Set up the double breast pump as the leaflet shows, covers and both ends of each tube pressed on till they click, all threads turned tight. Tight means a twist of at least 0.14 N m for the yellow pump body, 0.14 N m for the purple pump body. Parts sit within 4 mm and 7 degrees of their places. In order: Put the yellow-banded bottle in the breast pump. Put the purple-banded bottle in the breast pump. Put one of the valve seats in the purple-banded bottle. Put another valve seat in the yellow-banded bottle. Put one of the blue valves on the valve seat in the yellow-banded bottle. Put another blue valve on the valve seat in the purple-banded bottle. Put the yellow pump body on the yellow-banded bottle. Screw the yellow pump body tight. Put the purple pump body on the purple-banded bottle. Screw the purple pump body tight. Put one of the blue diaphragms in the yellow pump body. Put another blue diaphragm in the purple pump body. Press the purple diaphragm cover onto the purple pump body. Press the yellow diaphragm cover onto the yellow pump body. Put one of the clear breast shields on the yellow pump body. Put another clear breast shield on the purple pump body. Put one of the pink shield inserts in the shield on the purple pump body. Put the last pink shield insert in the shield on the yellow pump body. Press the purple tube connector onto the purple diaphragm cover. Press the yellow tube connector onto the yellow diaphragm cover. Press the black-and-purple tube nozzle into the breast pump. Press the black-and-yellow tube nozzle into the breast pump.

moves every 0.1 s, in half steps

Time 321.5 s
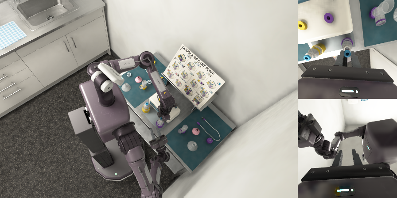C564 R527810348464443573413494452031e520784248 L546852379500600499540499408022e508749434

L496518500
L496514501
L496512501499500498500
L498514501
L498518501
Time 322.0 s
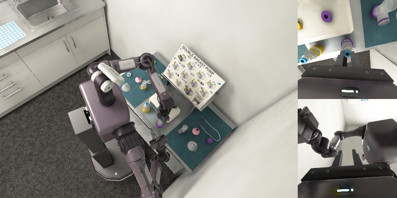C564 R527810348464443573413494452031e520784248 L546856379501600499540499408022e508752434

L496520501
L496520501
L496522501
L494526502
L496526501
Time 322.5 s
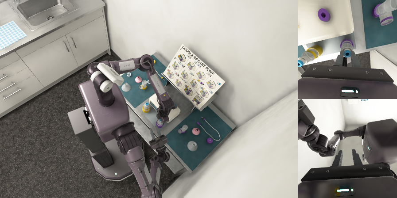C564 R526810348464443573413494452031e520784248 L546860379502600499540498408022e508754433

L496524501
hold
hold
L496512501
L496504501
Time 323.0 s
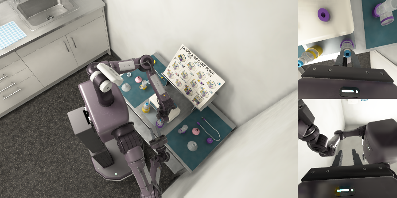C564 R527810348464443573413494452031e520784248 L546860379501600499540499408022e509755433

L496498501
L496494501
L496494500
hold
hold
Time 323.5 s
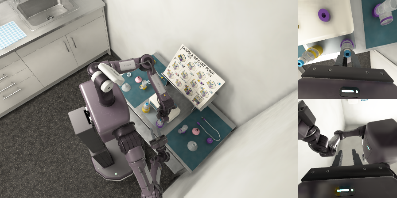C564 R527810348464443573413494452031e520784248 L546859379501600499540499408022e508754433

hold
hold
hold
L496498501500500500515
L496498501
hold
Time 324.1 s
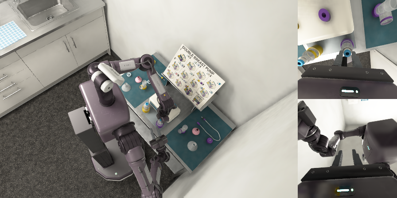C564 R527810348464443573413494452031e520784248 L546859379501600499540499408035e508754433

hold
hold
hold
L496484506500498500500
L494456513500494500500
L488444535500488500522e488460535
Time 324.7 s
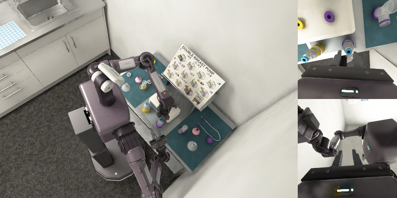C564 R527810348464443573413494452031e520784248 L546853381501600499543499410037e508752435

L479450566500480500500
L470466593500476500500
L466480601500476500500
L464492600501476502500
L461498599501474502500
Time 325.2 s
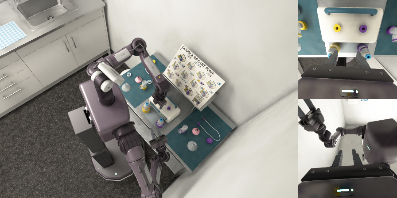C564 R527810348464443573413494452031e520784248 L537847407501600499562499422059e495745455

L459504598501474502500
L459508598500476500500
L459510598500476500500e432494552
L457512598500476500500
L457512598500476500500
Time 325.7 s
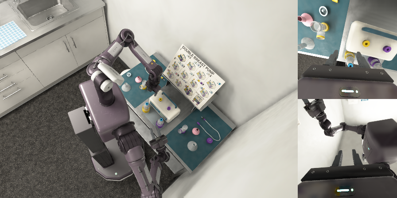C564 R527810348464443573413494452031e520784248 L526849434501600499579499439059e476744472

L459514598501474502500
L459516598501474502500
L458520596500476500500
L461522588502476499500
L464524574502480499500e462504508
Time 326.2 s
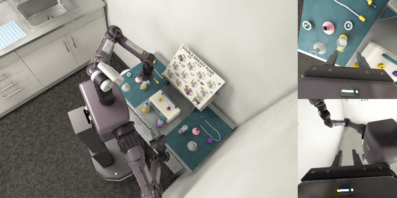C564 R526810348464443573413494452031e520784248 L516854458500600500591500458059e456747479

L475522551500486500500
L490512523500492500500
L496506506
hold
hold
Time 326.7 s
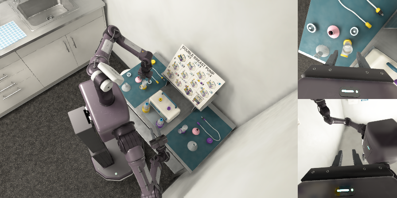C564 R527810348464443573413494452031e520784248 L513858465500600500593500464059e453747480

hold
hold
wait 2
L501498497
hold
hold
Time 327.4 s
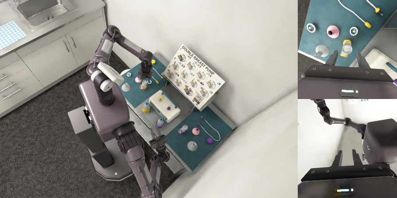C564 R527810348464443573413494452031e520784248 L513858465500600500593500464059e453747480

L497500499
hold
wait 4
L498518501
L498536501500498500500
L498540501
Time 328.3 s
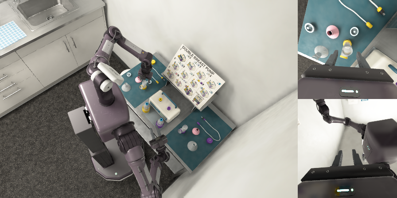C564 R526810348464443573413494452031e520784248 L513862465500600500594500465059e455749480

L498536501e509532496
L496530500e507528497
L496522500e507518497
L500510500
hold
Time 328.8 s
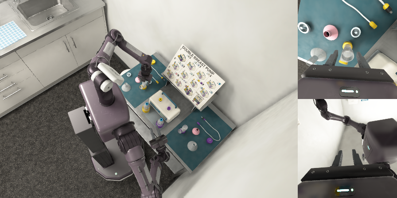C564 R526810348464443573413494452031e520784248 L513870465500600500594500465059e456755479

hold
L497498499
L497500499500500500469
hold
L497498499
hold
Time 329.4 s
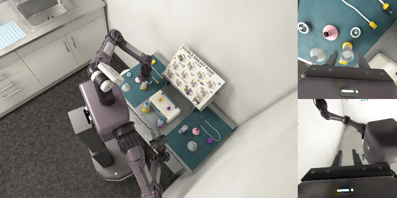C564 R527810348464443573413494452031e520784248 L513870465500600500594500465059e456755479

hold
hold
hold
hold
R498498501 L499494498
R504492509490498497500 L498472490502504499500
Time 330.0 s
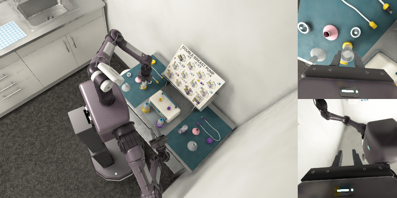C564 R527810348464443573413494452031e520784248 L513869465500600500594500465037e456754479

R510488520479498495529 L500448478500508500500
R519496531469496493500 L502434456500514500500
R525508537465496492500 L503430437500518500500
R528514539462496491500 L505432425501518502500
R526518539462496491500 L506436421501520502500
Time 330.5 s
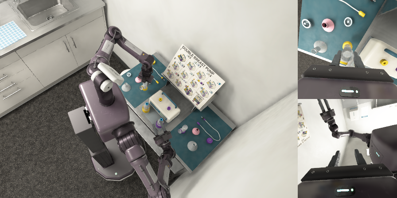C564 R532811357458468585414486452053e530771247 L515852452500600501588500453037e456748480

R526520539463498493500e524474508 L507438420500520500500e537472490
R526522539463500493500 L506440421498520501500e540472487
R528524539462500491500 L505442419498520501500e547472482
R529526536462500491500 L506444416500520500500e553474477
R532526533462500491500 L506450412500520500500e562460467
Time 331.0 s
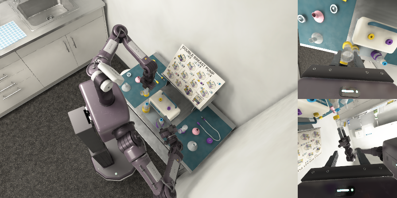C564 R541817368456502590413476458060e535766249 L517836429500600501577500436037e467740475

R534528527463500493500 L506462412498518501500e567448457
R537528522463502493500 L505488425498516501500e561458457
R538530520462502491500 L503514441500514500500
R539530517462502491500 L500518468500510500500
R540532514462504491500 L497512493
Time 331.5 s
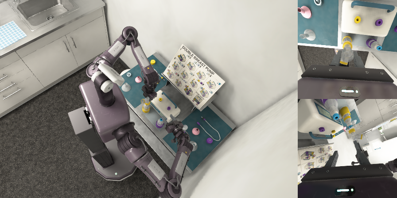C564 R551825374458533584410470467060e542767256 L519833411499600501567501426037e482733466

R540532510464504490500 L494506502
R539532506464504490500 L496502501
R541532501462506491500
R542534497464506490500
R542532492464506490500
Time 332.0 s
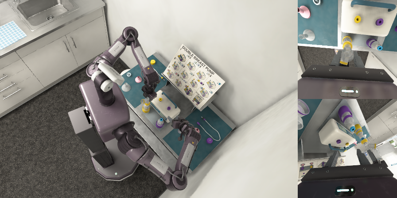C564 R564836375467566567406469484060e550768266 L519835411499600500567501426037e482734466

R544532492464508490500
R543532490465508488500
R541532490465508488500
R541530489465508488500
R542530488465508488500
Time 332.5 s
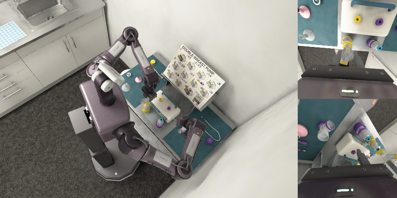C564 R577845372479588543403476501060e557768279 L519835411499600500567501426037e482734466

R542532488465508488500
R540532487464508486500
R540532487464510486500
R538532487466510485500e516492573
R530532488471508486500
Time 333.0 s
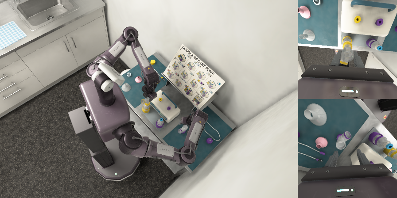C564 R588854369491598516402489514060e563766296 L519835411499600500567501426037e482734466

R522526491476506488500
R510516494486504492500
R501506497494502496500
R499500496
R497498499
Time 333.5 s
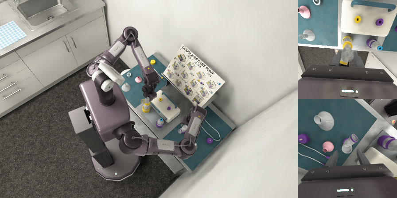C564 R593859368500600500402500519060e563767304 L519835411499600500567501426037e482734466

R497498499500500500500
hold
hold
hold
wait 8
L496502500
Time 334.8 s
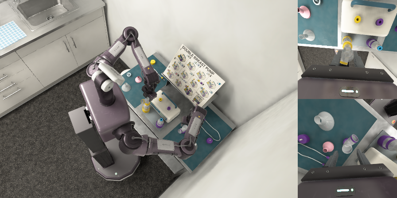C564 R593859367499600500402499519060e563766304 L519835411499600500567501426037e482734466

L494506500
L494510502
R497498499 L496514501497502499500
L497514499
L496514500500500500500
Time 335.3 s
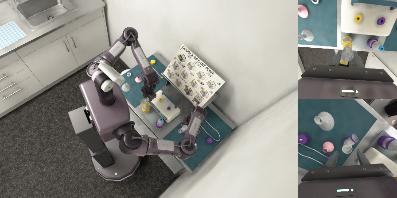C564 R593859367499600500402499519060e563766304 L519838411500600499566500425037e482736466

L497514499
L497518499
L497522499
L497524499
L498518501
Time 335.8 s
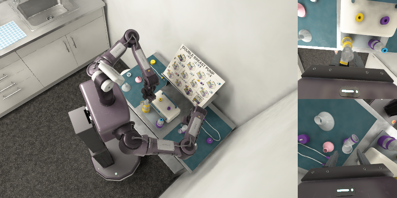C564 R593859367499600500402499519060e563766304 L519844411499600500566500425037e484739466

L498512501500504500500
L497506499500528500500
L497504499500558500500e508488493
L497504499500586500500
L497504499500606500500
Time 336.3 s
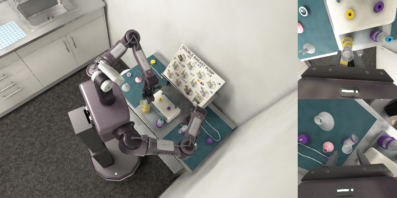C564 R593859367500600500402499519060e563766304 L519845411499600500541500409037e485738464

L498504501500612500500e511474485
L498504501500614500500
L496506500499616498500
L496506500499616498500e503500497
L497504499500614500500
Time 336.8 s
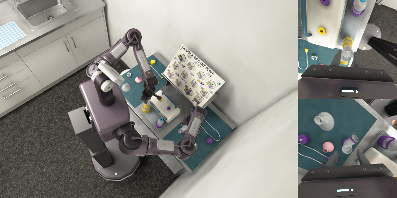C564 R593859367500600500402499519060e563766304 L519845411500600501431501428037e487732462

L498506501500614500500e501508502
L496506501500616500500
L496504501499616498500e496510506
L496504500500614500500
L496504500500610500500
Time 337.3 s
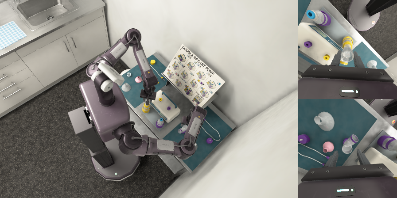C564 R593859367499600500402499519060e563766304 L518845411501600500401501517037e487732462

L496504501500590500500
L496504501500562500500
L496504500500532500500
hold
hold
